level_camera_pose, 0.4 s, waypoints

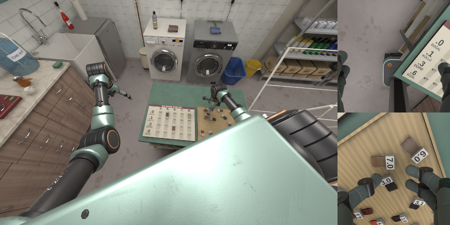R 321 759 444, 8 99 -7, 53 2 85, 34, tips 0 -26 146, 12 25 147, -12 24 146. L -313 578 407, 0 100 0, 91 0 41, 126, tips 0 75 145, 12 -74 147, -12 -74 147. Base. Head -24 60. Camera 829, 0 87 50, 100 0 0
R580690361508599493553502585034t500500500i500500500m500500500 L422644352500600500591500541126t500500500i500500500m500500500 B500500500 E500500

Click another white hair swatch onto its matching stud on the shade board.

R608692359511598486589497545034i500499500
